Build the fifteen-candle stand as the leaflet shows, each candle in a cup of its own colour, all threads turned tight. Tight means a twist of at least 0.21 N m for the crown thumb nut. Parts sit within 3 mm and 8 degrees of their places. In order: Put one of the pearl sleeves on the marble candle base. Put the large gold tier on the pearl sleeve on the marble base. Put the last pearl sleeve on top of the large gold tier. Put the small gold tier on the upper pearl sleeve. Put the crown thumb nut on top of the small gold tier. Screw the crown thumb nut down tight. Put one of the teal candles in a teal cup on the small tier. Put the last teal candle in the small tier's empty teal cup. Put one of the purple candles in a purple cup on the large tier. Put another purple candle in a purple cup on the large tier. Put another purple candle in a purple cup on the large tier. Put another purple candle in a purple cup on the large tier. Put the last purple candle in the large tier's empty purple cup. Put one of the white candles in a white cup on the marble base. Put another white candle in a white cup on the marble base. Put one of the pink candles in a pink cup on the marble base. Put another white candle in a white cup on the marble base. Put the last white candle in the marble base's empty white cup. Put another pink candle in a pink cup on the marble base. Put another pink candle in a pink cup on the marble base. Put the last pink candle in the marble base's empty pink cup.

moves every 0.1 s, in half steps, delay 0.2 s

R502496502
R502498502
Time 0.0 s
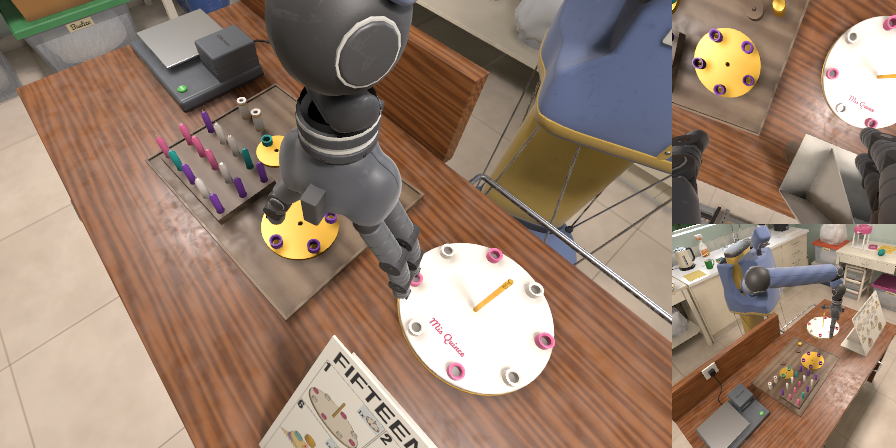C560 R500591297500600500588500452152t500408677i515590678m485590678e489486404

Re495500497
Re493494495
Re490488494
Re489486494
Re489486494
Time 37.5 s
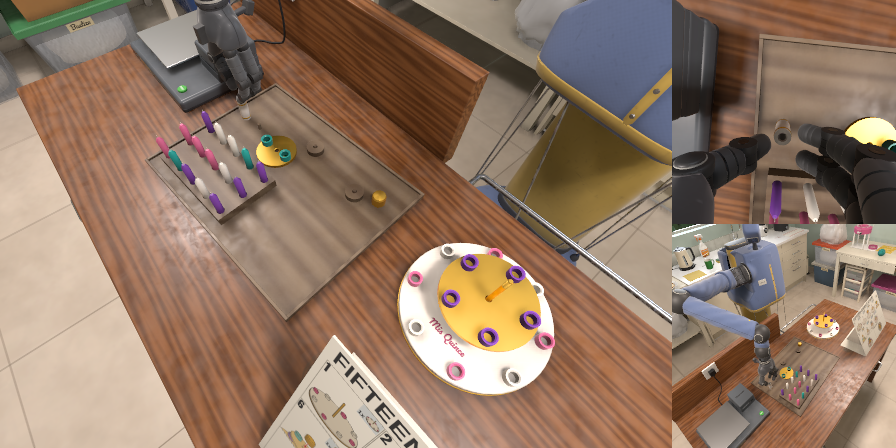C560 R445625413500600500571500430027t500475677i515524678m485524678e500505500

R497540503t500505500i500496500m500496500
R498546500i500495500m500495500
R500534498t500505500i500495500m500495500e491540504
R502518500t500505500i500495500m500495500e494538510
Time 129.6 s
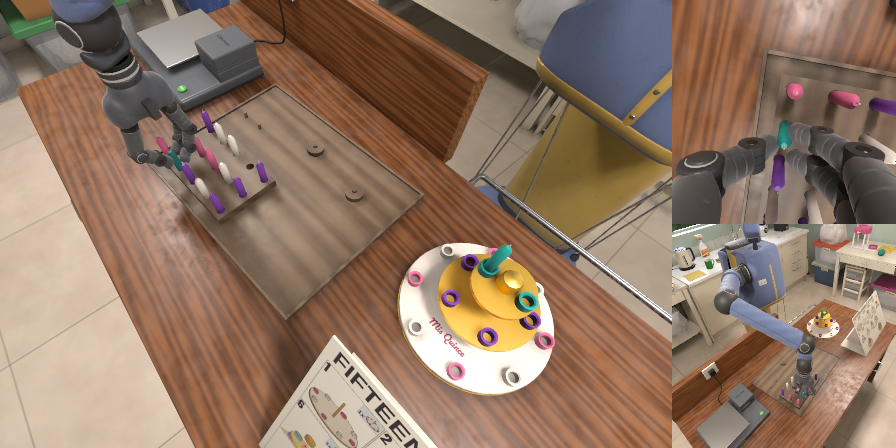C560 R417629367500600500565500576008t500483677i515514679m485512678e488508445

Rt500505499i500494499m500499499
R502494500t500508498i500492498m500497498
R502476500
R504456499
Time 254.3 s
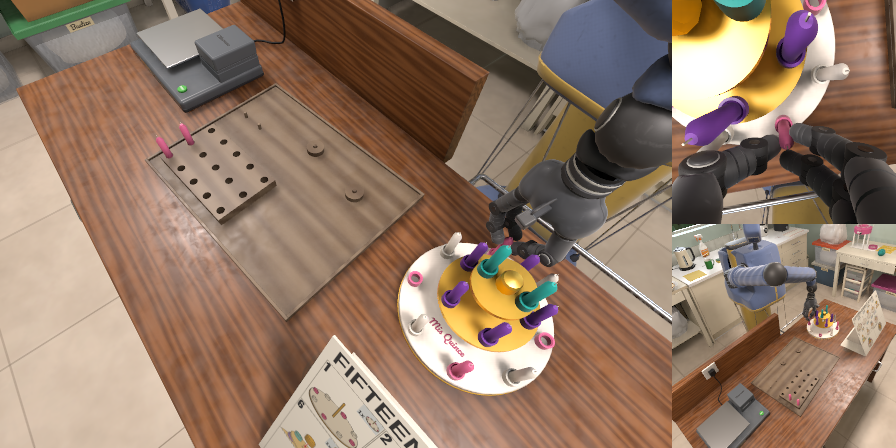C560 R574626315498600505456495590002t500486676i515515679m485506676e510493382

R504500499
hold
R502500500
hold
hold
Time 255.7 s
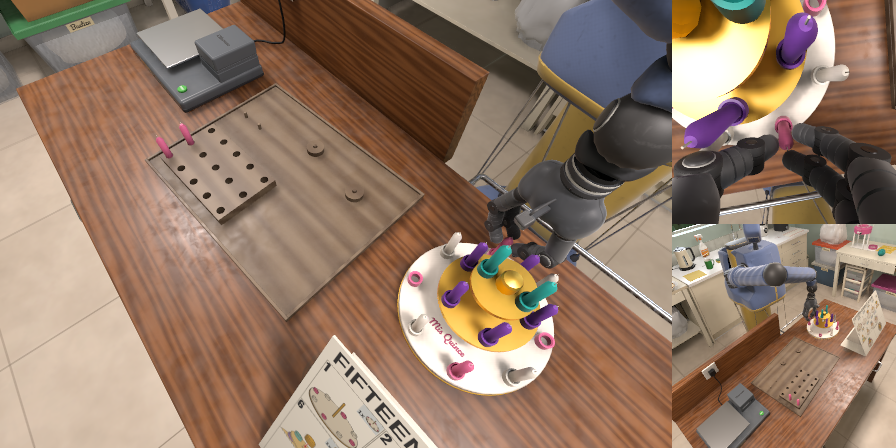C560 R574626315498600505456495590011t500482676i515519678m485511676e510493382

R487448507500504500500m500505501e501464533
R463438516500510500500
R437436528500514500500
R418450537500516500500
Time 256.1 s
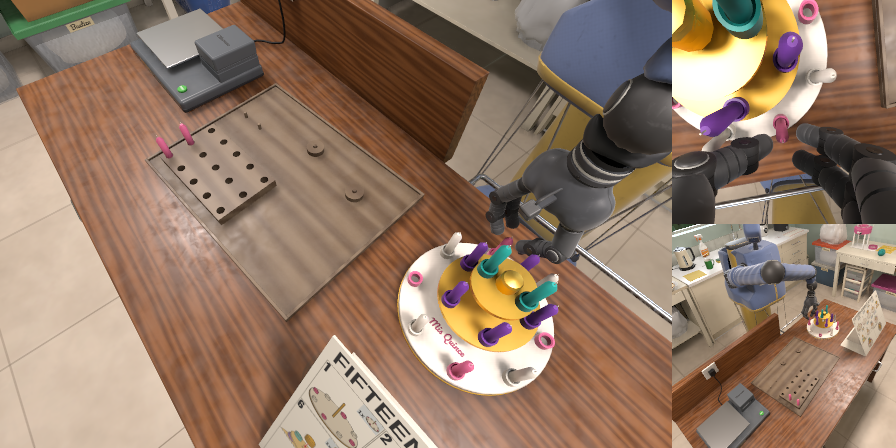C560 R572618316498600505458495591022t500477676i515522678m485521678e510486390

R407466541498520500500
R405482543500522502500e469498593
R403490544500522502500e474500588
R403496542500520502500e474508586
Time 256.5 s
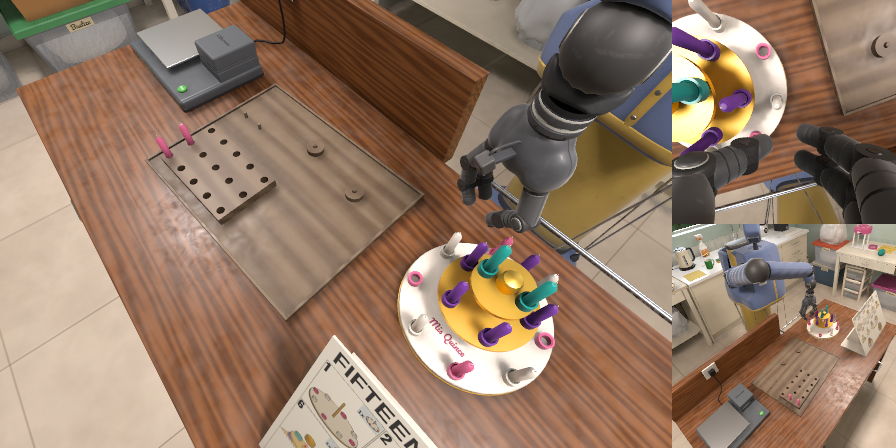C560 R553609325498600503471496595023t500477676i515522678m485522678e503483411

R401500544498520502500e474514588
R403504544498522502500e477518583
R403504544500522502500e482518576
R403504544500520502500e485518571
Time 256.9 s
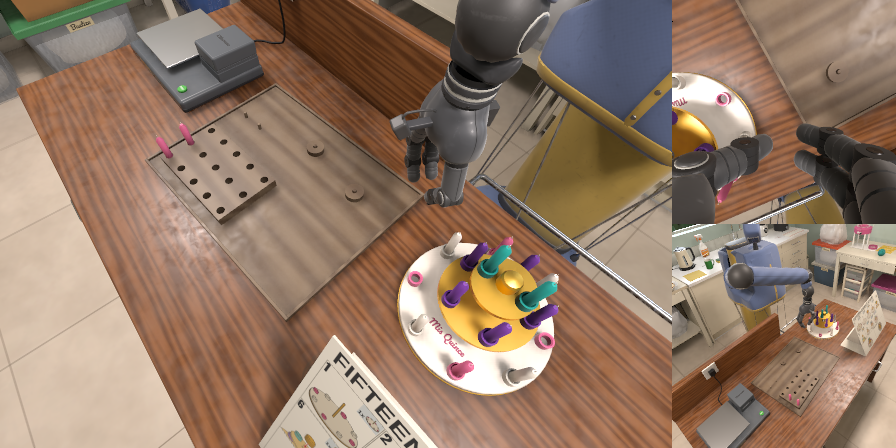C560 R531609335499600503486497599023t500477676i515522678m485522678e498485430

R401502542498520502500e487518570
R403502542498520502500e488520568
R403504544500522502500e491520561
R401504544500522502500e494518555
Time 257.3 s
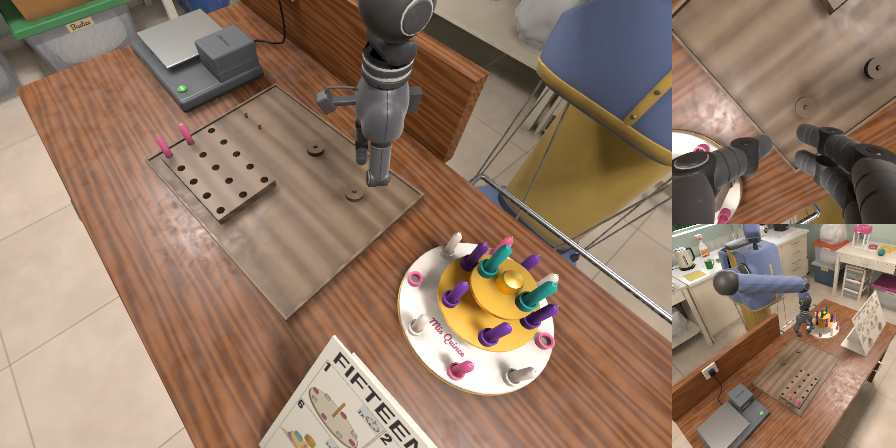C560 R509610345499600502502498600023t500477676i515522678m485522678e495489446

R401504544498520502500
R403502544498520502500
R403502544500522502500
R401502542500522502500e497516533
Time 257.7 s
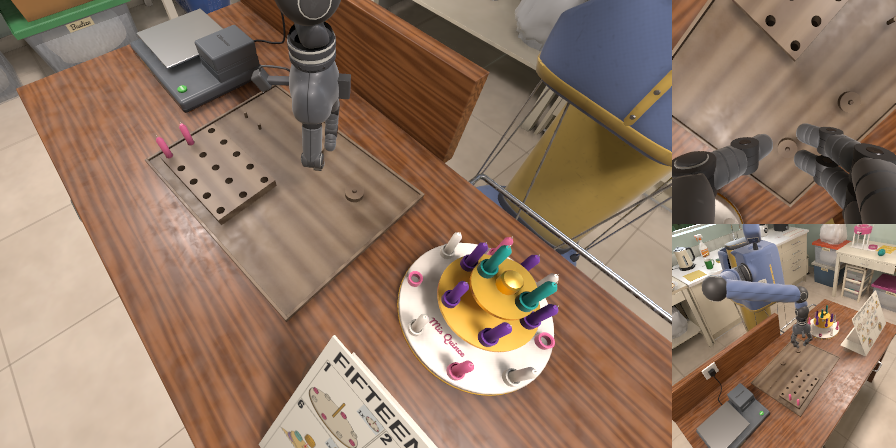C560 R487612355500600502518498598023t500477676i515522678m485522678e494493458

R403504542498522502500e498514529
R403502542498520502500
R403502544498520502500
R401504544500522502500
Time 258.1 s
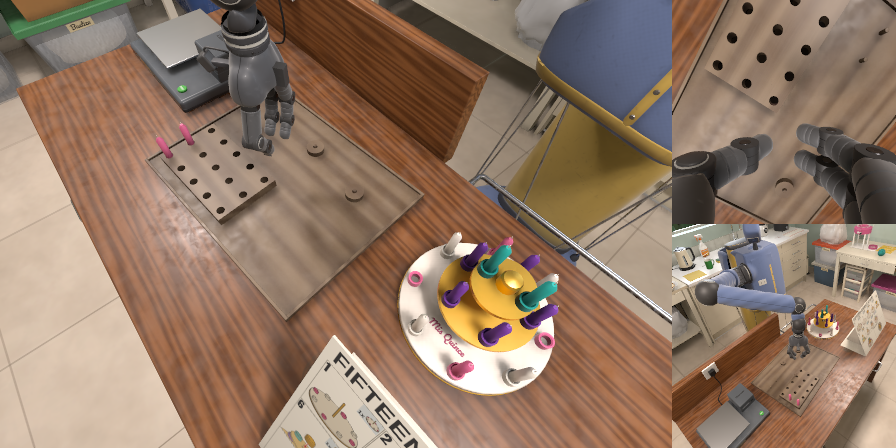C560 R465613365501600501534499594023t500477676i515522678m485522678e493496465

R401504544500522502500
R401506542499520504500
R401506542499520504500e493518495
R405508542500522502500e492516483
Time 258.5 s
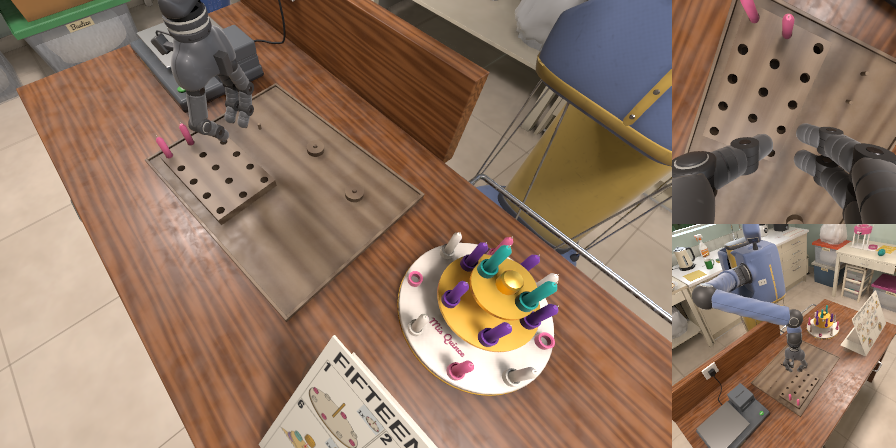C560 R443614375501600501548499588023t500477676i515522678m485522678e492501468

R410512538500520502500
R433516529500514502500
R457516518500510502500
R481508506
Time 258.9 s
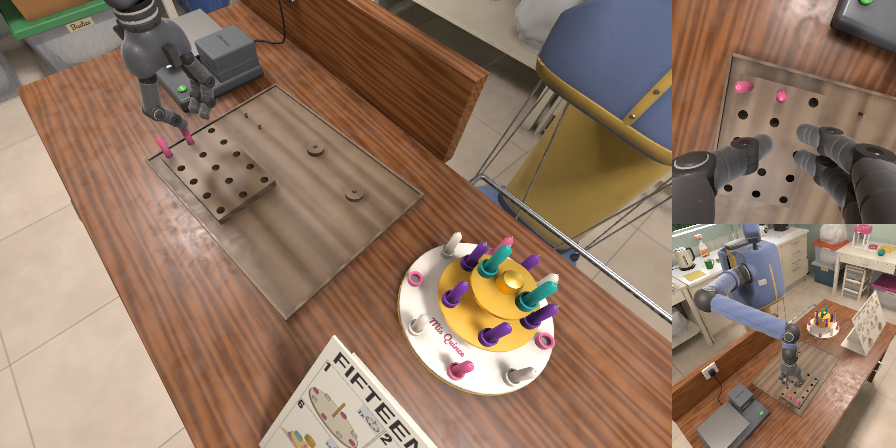C560 R422617384501600500561499580023t500477676i515522678m485522678e491504465

R496500501
hold
hold
hold
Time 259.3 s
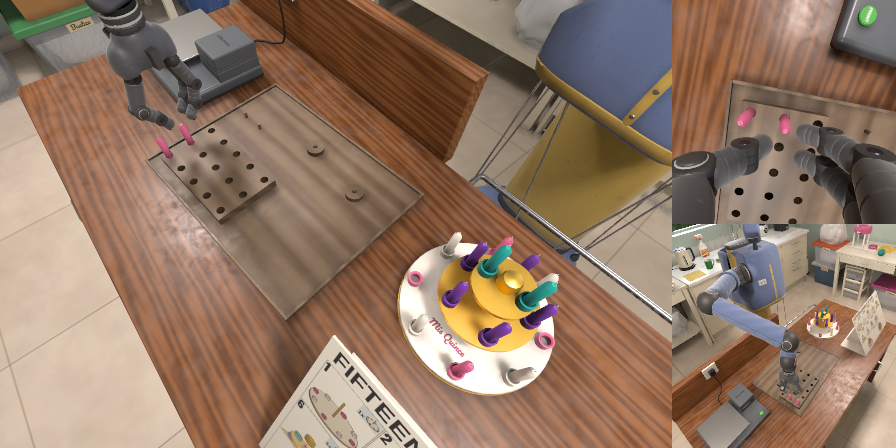C560 R418619386501600500563499578023t500477676i515522678m485522678e490505464

hold
R502518500
R502540500t500503501i500495500m500495500
R502546500t500504501i500494500
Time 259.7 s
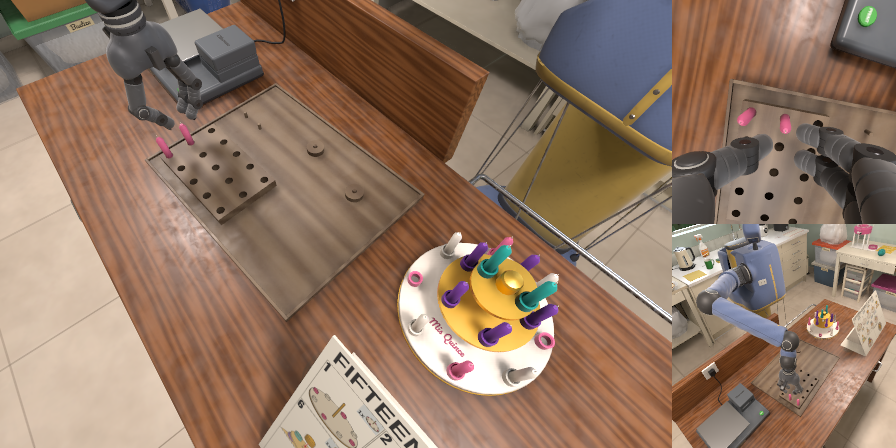C560 R418621386500600500563500578023t500477676i515522678m485522678e490506464

R502534500t500504500i500494500m500495500
R504516499t500506500i500494500m500494500
R504502499498500502500t500506500i500494500m500495500
Rt500505500i500494500m500494500
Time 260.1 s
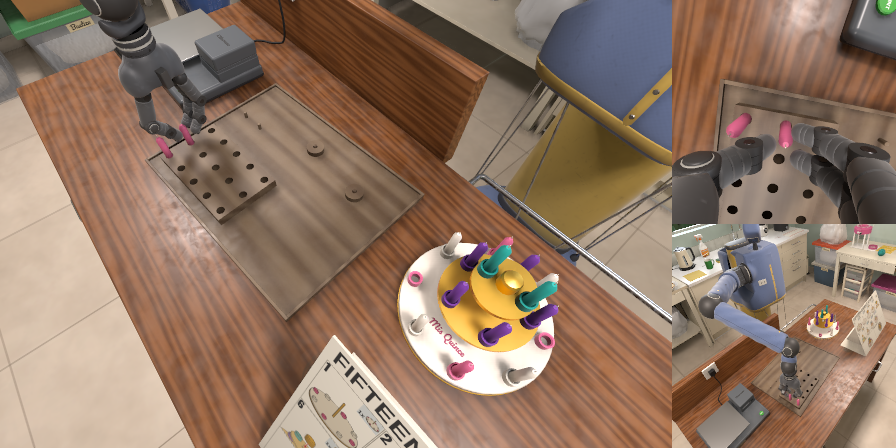C560 R418629386501600500563499578012t500482677i515516679m485516678e489511463

Rt500500499i500499499m500494499
Rm500494500
Rt500504498i500495498m500499499
Rt500508498i500493498m500499499
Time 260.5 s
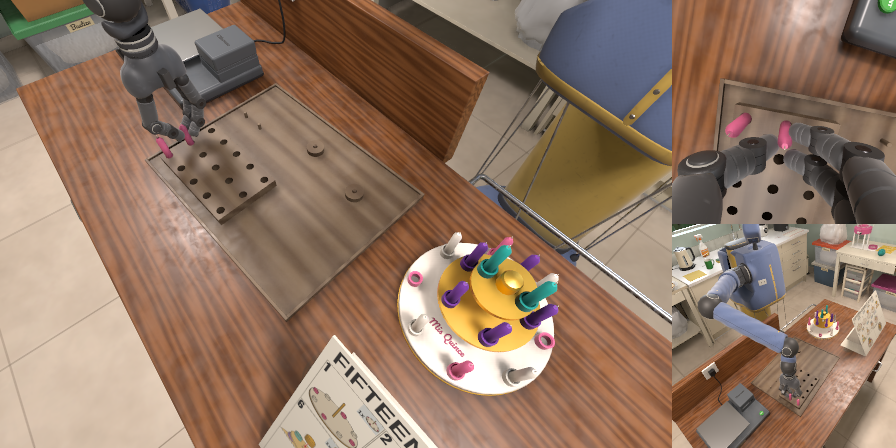C560 R418629386500600500563500578006t500483677i515515679m485509678e489511464

R504492501t500509498i500492498m500499498
R504476501t500507498
R502456500i500491497
R503438497
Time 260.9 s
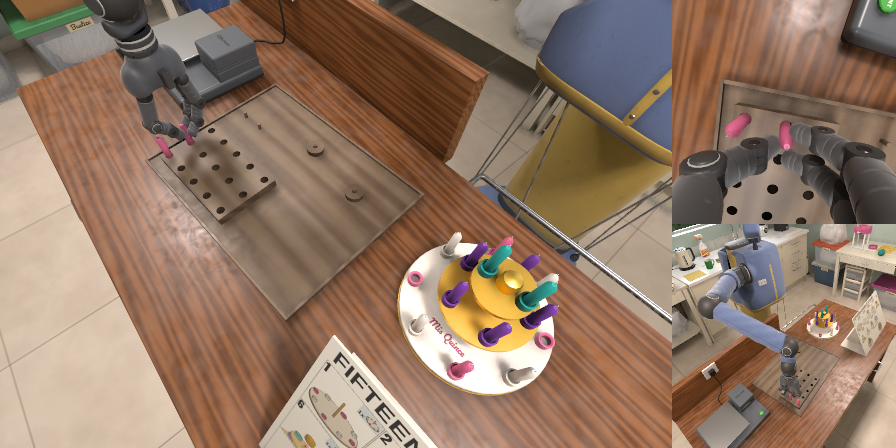C560 R418628386500600500563500578002t500486676i515515679m485507676e489510465

R509426494e508466490
R524414487e510460490
R538406475502502500500e512458489
R554412466502504500500e512460489
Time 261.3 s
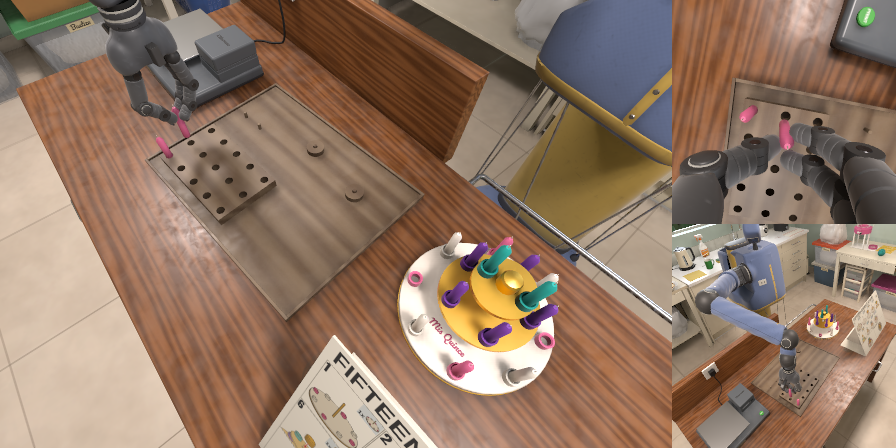C560 R420613384499600500563501578002t500486676i515515679m485507676e491502465

R566424457502504498500e517448482
R577438450502504498500e519444475
R582446445e515456476
R588458444502504498500e511470477
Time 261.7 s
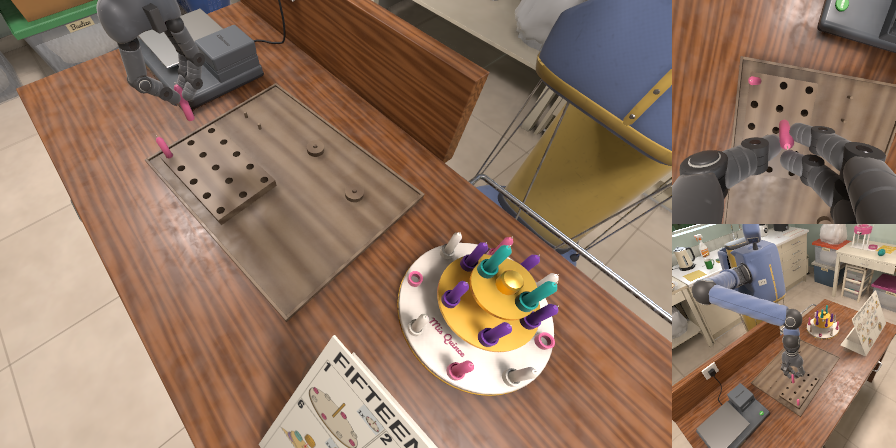C560 R433596376499600500565500576002t500486676i515515679m485507676e496490464

R588466442e516458470
R591474439500504498500e515460466
R591474439500506498500e510476469
R591478441e503490469
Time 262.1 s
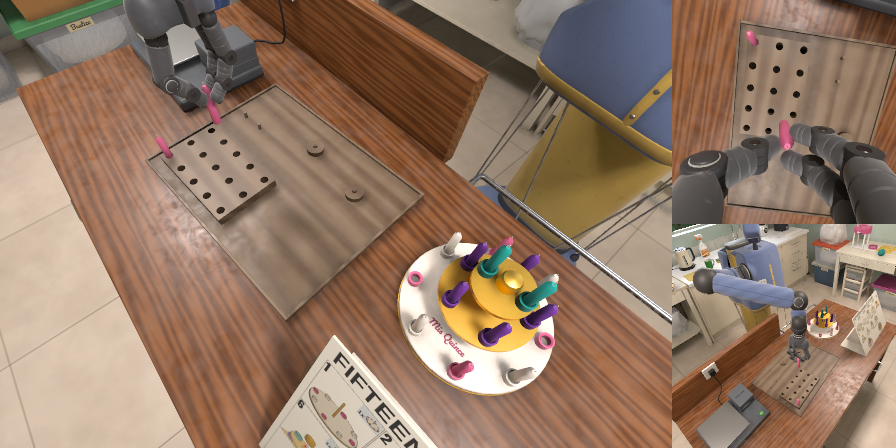C560 R452589363500600501567500574002t500486676i515515679m485507676e500480459

R589480441502504498500e503490467
R591478441502504498500e513472458
R591478441500504498500e521460454
R593478439500504498500e517470455
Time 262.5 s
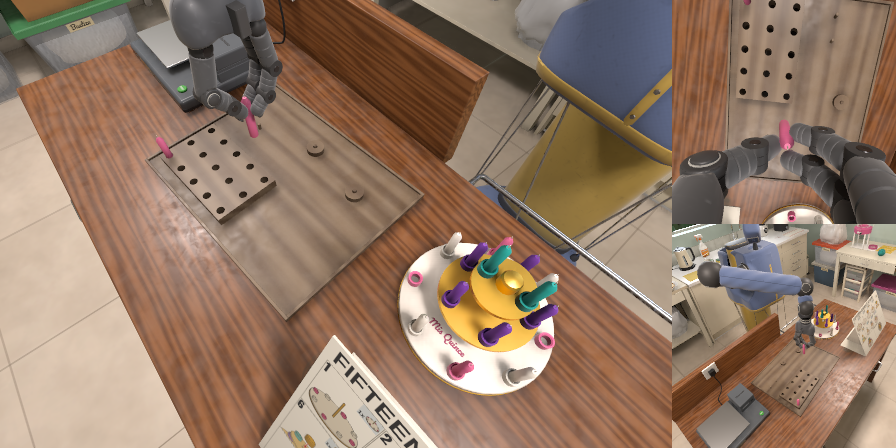C560 R471585350500600502570499572002t500486676i515515679m485507676e502475451

R591478441500506498500e510484455
R591480441
R589478439500504498500
R589480441502504498500
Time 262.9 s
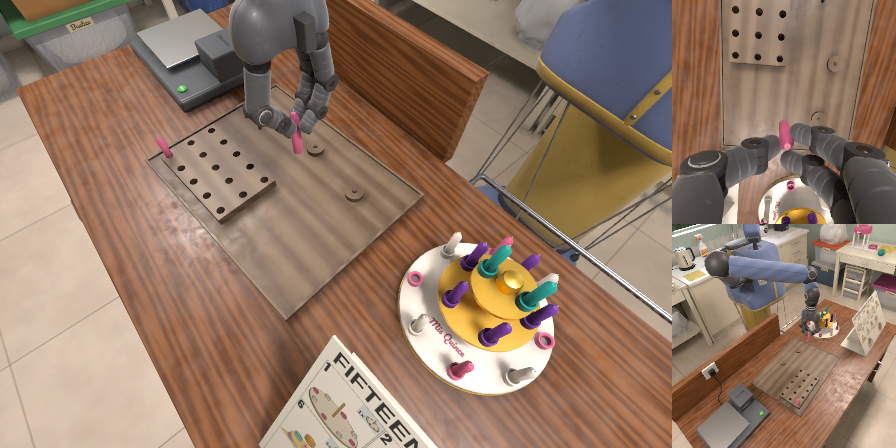C560 R490581337500600501572499569002t500486676i515515679m485507676e506469442

R591480439502504498500e512490444
R591478439500504498500e519482445
R591478441500506498500t500505498i500490496e535462443
R591478441e536464441
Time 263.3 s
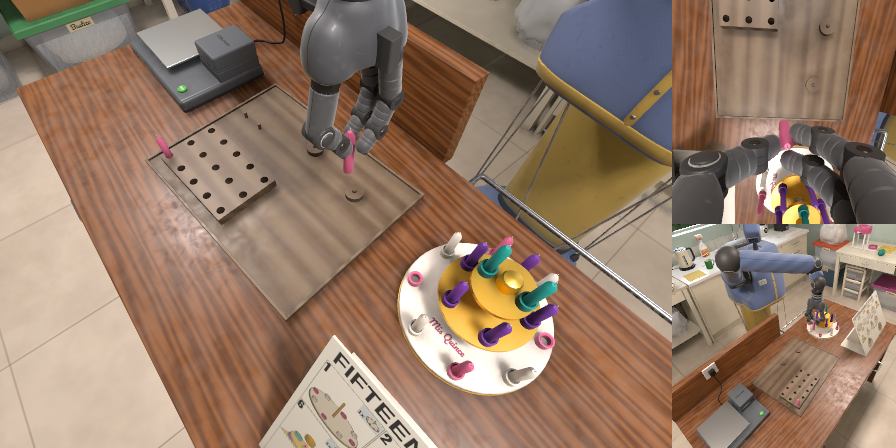C560 R509577324501600502574498567002t500486676i515515679m485507676e509465429

R589478441500504498500e528480441
R589480441500504498500e522492442
R589480441500504498500e523496438
R591480441500504498500e525496435
